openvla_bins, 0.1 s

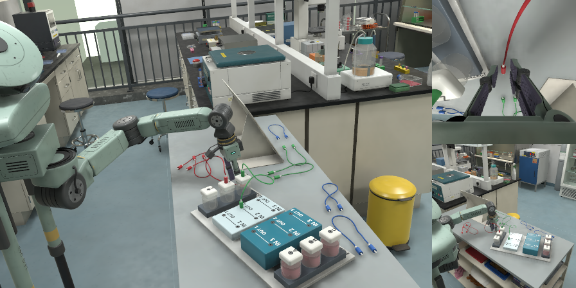R 74 117 1439, 24 86 46, -32 -38 87, 24. Base. Camera 750, -8 -91 -41

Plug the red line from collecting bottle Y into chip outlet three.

129 132 130 128 128 128 51 128 128 128
